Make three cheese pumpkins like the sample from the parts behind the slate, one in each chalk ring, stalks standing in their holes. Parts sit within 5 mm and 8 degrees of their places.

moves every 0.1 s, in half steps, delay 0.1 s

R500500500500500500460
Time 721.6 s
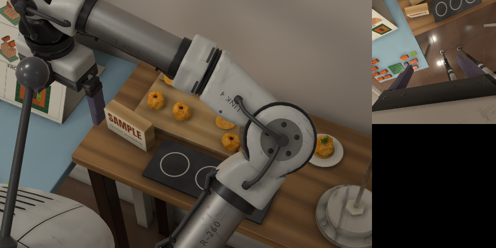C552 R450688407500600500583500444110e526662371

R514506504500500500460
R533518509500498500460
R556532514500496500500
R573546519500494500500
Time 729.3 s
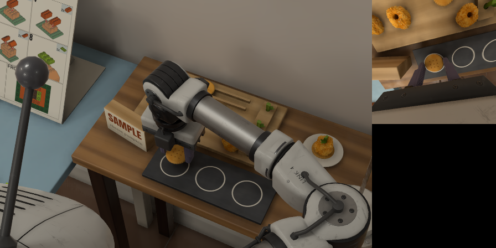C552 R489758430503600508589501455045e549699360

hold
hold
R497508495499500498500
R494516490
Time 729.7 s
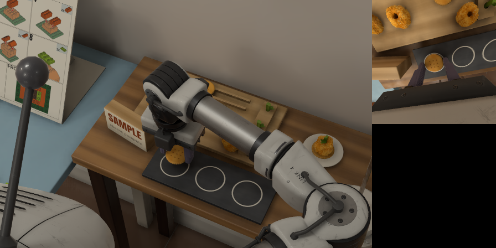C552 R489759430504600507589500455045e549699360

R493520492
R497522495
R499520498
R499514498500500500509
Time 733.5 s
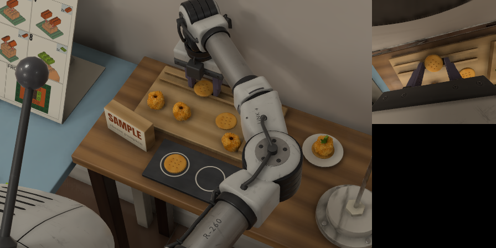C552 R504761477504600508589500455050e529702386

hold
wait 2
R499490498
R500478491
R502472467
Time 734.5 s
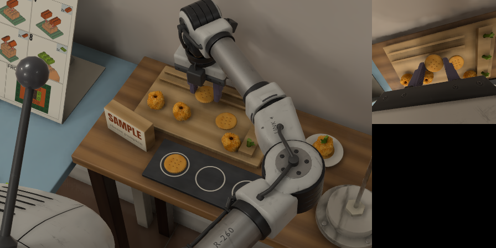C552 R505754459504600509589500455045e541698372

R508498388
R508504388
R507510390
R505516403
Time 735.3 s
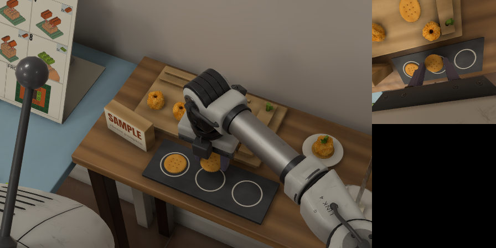C552 R507758422504600508589500455045e556699343

hold
hold
hold
hold
R497508495
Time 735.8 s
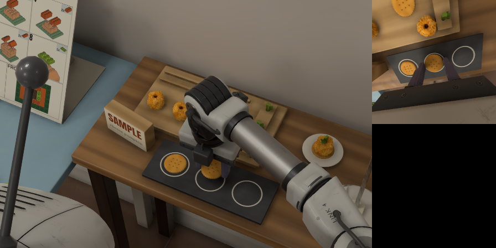C552 R507758421504600508589500455045e556699343

R494516490499498498500
R495522491
R495522496
R499518498
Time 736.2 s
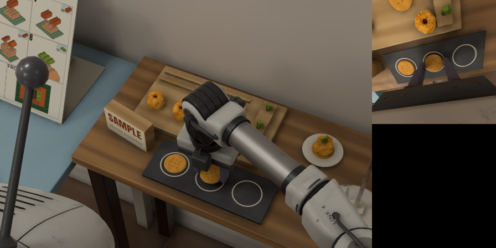C552 R506762420504600507590499456045e556701342

R500514500500500500509
hold
R500502500
hold
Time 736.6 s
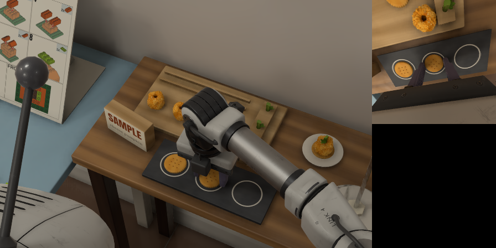C552 R506764419504600507590499456054e556702342

hold
hold
R499492503
R501478506
R508468530498500501500
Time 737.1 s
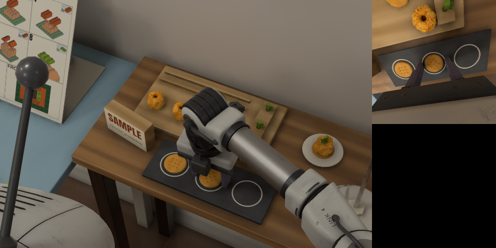C552 R506762420504600507590499456054e556700343

R513464555497500502506
R517468571497500502500
R519472574497500502500
R518478577495500503500
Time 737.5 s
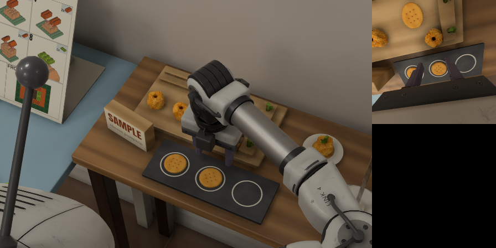C552 R510755434503600505590500456054e552698353

R519484579
R519494579497500502500
R519502574497502502500
R514510554497502502500
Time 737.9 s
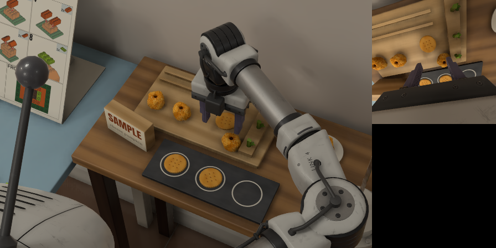C552 R514753449501600501590500456060e545698366

R509512532498500501500
R506506515
R503502505
hold
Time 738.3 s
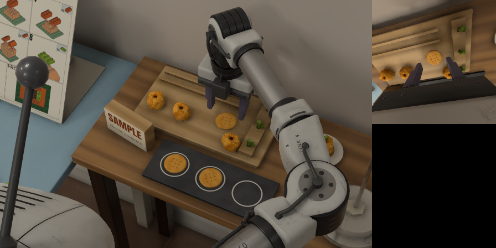C552 R516754455500600500590500455060e543699370

hold
hold
R499514498
R499528498
R499534498
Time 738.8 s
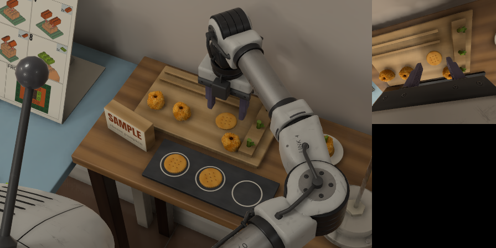C552 R515757455500600500590500455060e543700369

R500530500500500500490
R500524500
R500518500
hold
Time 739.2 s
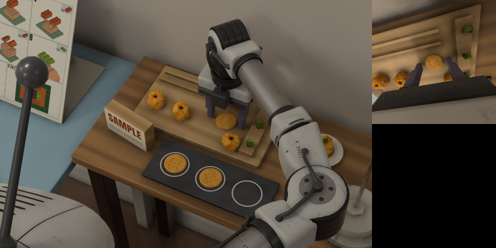C552 R515762455500600500590500455051e544703370

hold
R500500500500500500492
hold
hold
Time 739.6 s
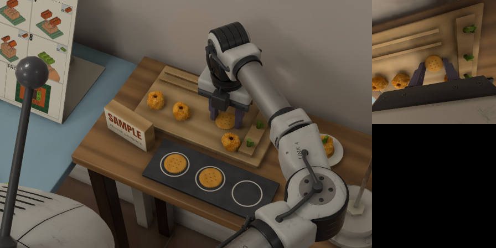C552 R515763455500600500590500455045e544703370

hold
R500488500
R501474497
R505456484
R508446466
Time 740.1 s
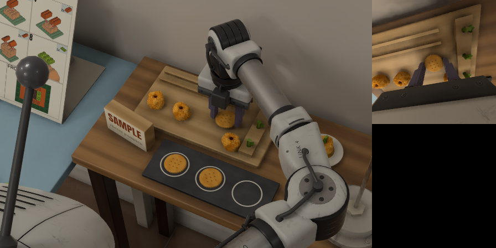C552 R515759454500600500590500455045e544700368

R513456442e528486452
R518476426e536494434
R520496417
R521506415
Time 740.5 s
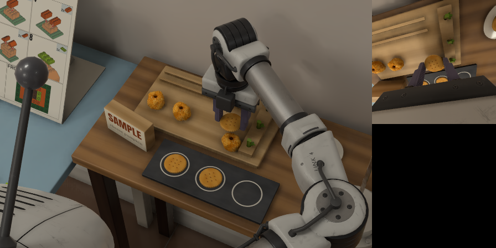C552 R518752441501600500590500455045e551698355

R520516413
R519520416
R517522421
R517522428
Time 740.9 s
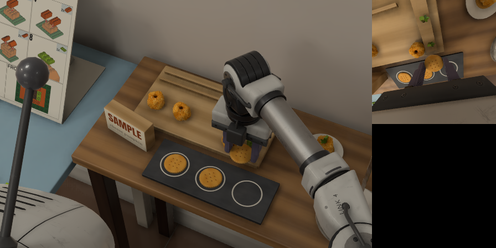C552 R522755423500600500590500455045e557699337

R512518445
R508512466
R503506485
hold
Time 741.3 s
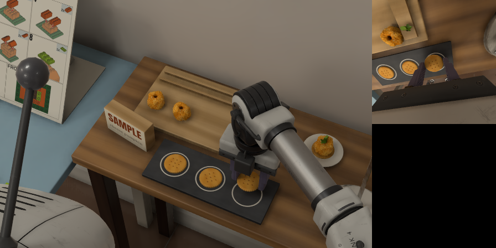C552 R524758412500600500590500456045e559701329

hold
hold
hold
R499508494
R497516490
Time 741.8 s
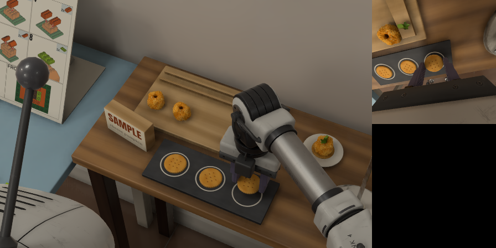C552 R524759411500600500590500455045e559701329

R497522490
R497522495
R499520498
R500514500500500500509
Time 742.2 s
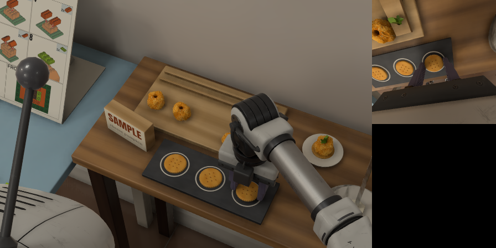C552 R524763410500600500590500455045e559703328

hold
R500502500
hold
hold
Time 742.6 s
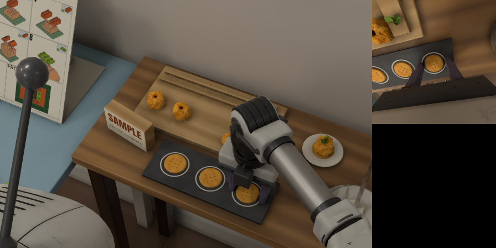C552 R524764410500600500590500455054e559704328

hold
R498492504
R493482508
R480476530
R465476552500500500496
R455476567
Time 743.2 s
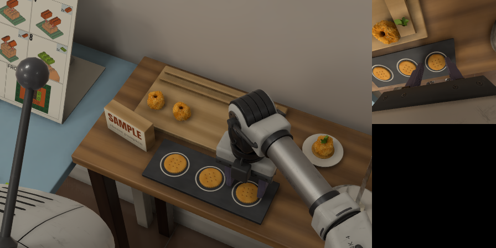C552 R520760417500600500590500455054e558701335

R453476571
R452478573
R450480574
R450482574
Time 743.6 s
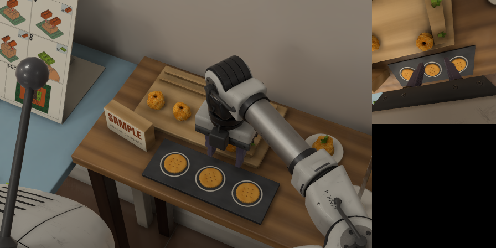C552 R511755430500600500589500455050e552698353

R450484574
R450488574
R450492574
R453496571
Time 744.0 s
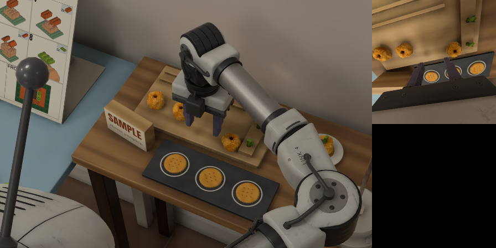C552 R499752449500600499590500455050e542697370

R458498563
R469500547
R480502530
R492504514
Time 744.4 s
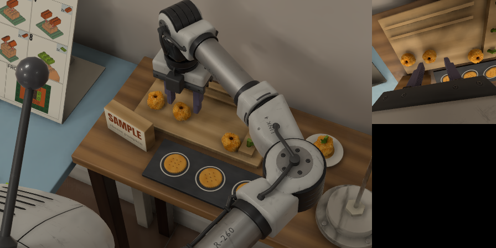C552 R492752459500600499589500455050e534697380

R498502504
hold
hold
hold
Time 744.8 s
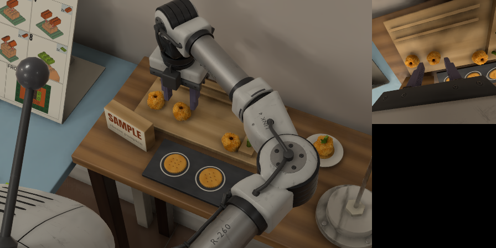C552 R492752460500600500590500455050e534697381

R500516500
R498530501
R498538501
R500536500498500501491
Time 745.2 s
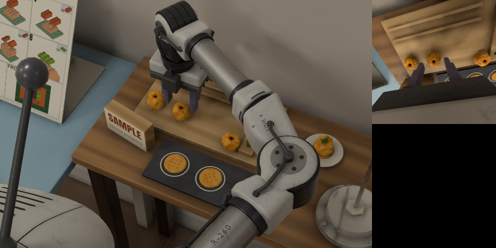C552 R491757460500600500590500455050e534700381

R500526500
R500518500
hold
hold
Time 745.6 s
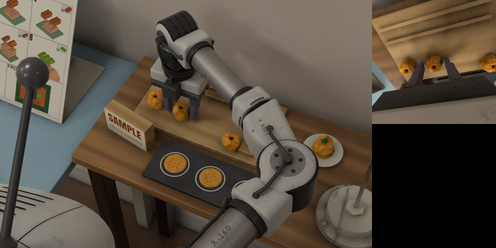C552 R491762460500600499590500455050e534702381

hold
R500500500
R500500500500500500488
hold
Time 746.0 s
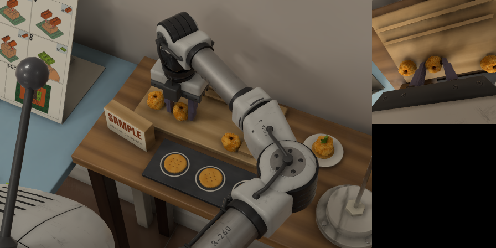C552 R492762460500600499590500455037e534702381

hold
hold
R500500500500500500495
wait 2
R500490496
R499478489
R499470466
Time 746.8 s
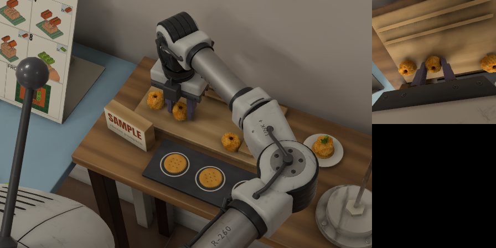C552 R491760459500600499590500455036e535701380

R496470440
R496476424e538490453
R495486418e541500447
R495498418e536500450
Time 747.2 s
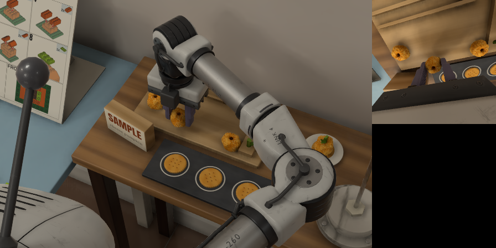C552 R490755446500600500590500455036e542698371

R495506422
R497510442
R498508464
R497506483
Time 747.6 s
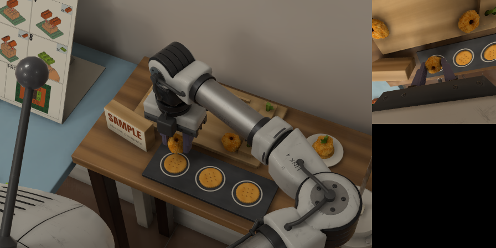C552 R489756431500600499590500455036e547699363

hold
hold
hold
hold
R499506494
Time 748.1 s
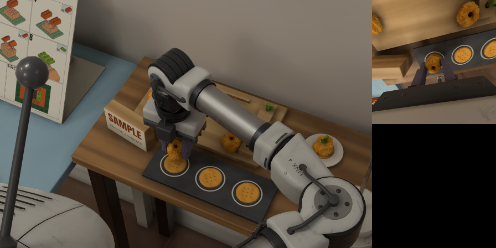C552 R489756431499600499590500455036e548699362

R495514487500502500500
R495520487
R496520493
R498518497
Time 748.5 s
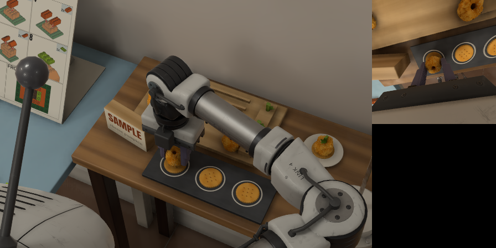C552 R488760428499600499589500455036e548700362

R500514500500500500511
hold
R500502500
hold
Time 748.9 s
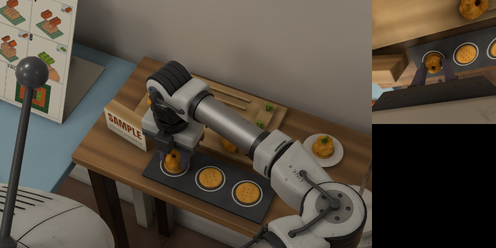C552 R488762428499600499589500455047e548701362

hold
hold
R500488500
R503474501
R508452509
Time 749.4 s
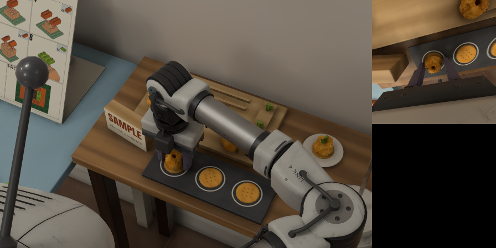C552 R488759428499600499589500455047e548700361

R510436522500500500504
R504438544
R495452567
R485476582
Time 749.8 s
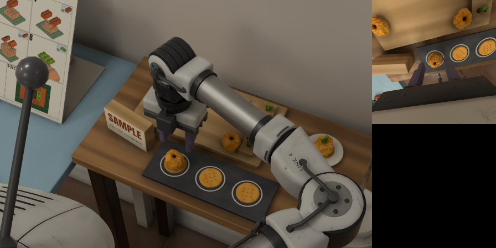C552 R490748435499600499589500455047e544694367

R476498587
R469516587
R465524584
R465526580502498499500
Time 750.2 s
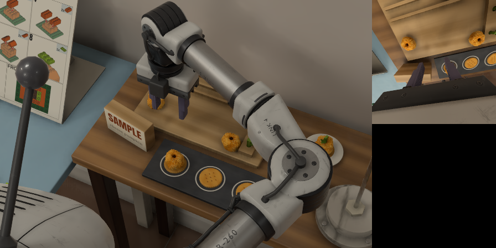C552 R483748456499600499589500455051e533695382

R468524569
R475516549
R483510530
R492506514
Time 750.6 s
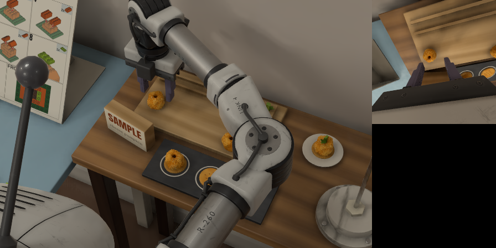C552 R478752467500600499589500455051e523697390

R496502505
hold
R500500500
hold
hold
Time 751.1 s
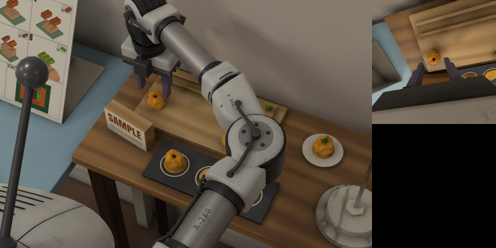C552 R478752468500600499589500455051e523697391

hold
R501516502
R501530502
R501538502
R503536501502500499491
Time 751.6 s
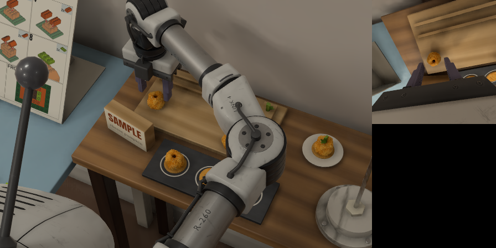C552 R478756468500600499590500455051e523700391

R502528499
R500518500
hold
R500502500
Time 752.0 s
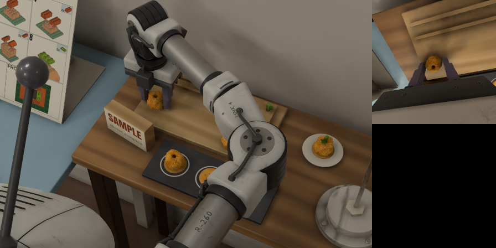C552 R478762468500600500589500455042e523702391

R500500500500500500491
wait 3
R500500500500500500495
hold
hold
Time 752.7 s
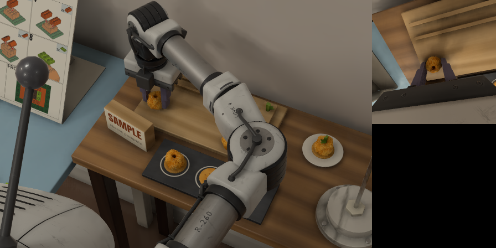C552 R478762468500600500589500455036e523702391

R502492496
R508482486
R522478467
R536478445
R546480428
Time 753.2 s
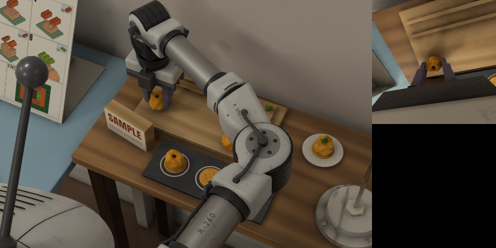C552 R481758463500600500589500455036e530700385

R554480417
R556484413
R557488410
R557496410
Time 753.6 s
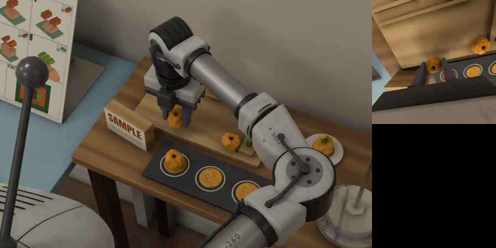C552 R494754443500600501590500455036e544697368

R555500411
R551506420e542508416
R544510431e534514426
R531512453
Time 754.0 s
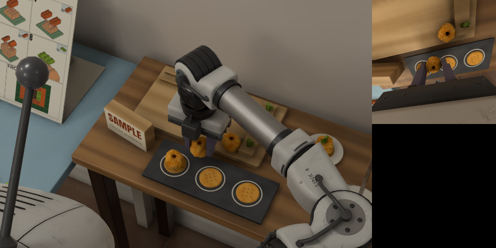C552 R504755425500600500589500455036e553698350

R518508471
R508504486
hold
hold
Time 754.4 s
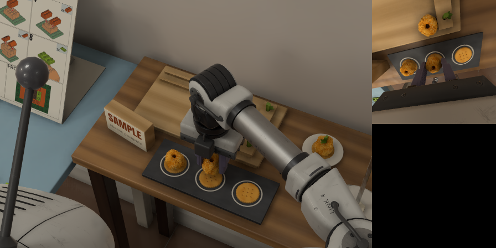C552 R507756421500600500590500455036e555699345

hold
hold
R499506494
R497514486
R495520487
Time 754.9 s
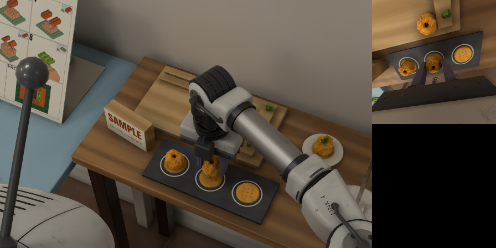C552 R506758420500600500589500455036e555700344

R498522492
R499520498
R500514500500502500510
hold
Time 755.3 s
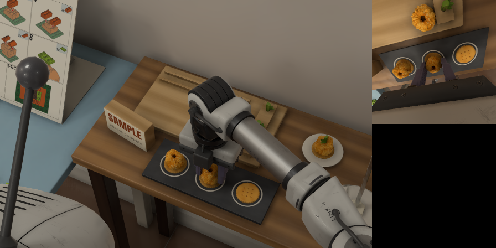C552 R506762419500600500589500455036e556702344

R500502500500500500500
hold
hold
hold
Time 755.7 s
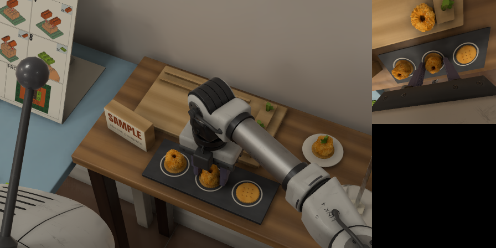C552 R506762419500600500589500455046e556702344

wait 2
R501490502
R503482505500502500500
R507482512500510500500
R511486519500520500504
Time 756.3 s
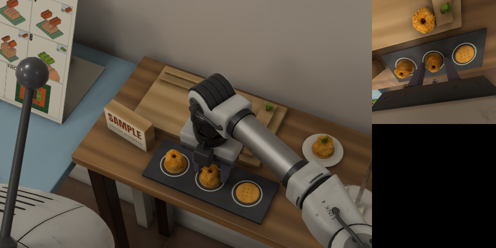C552 R507759420500600500588500452046e555700345

R513488523500530500500
R512488521500536500500
R512488521500538500500
R510488522500538500500
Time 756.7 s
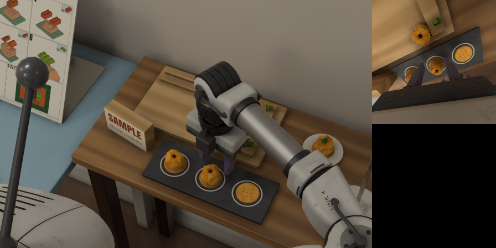C552 R510756426500600500571500429050e554698347

R510490522500538500500
R513490523500538500500
R513490523500538500500
R513490523500538500500
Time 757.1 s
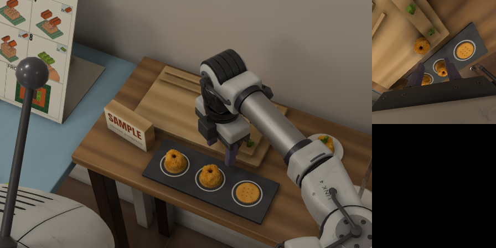C552 R512754431500600499548500412050e553696350

R512492521500538500500
R512492521502536499500
R513494523502536499500
R512494525500536500500
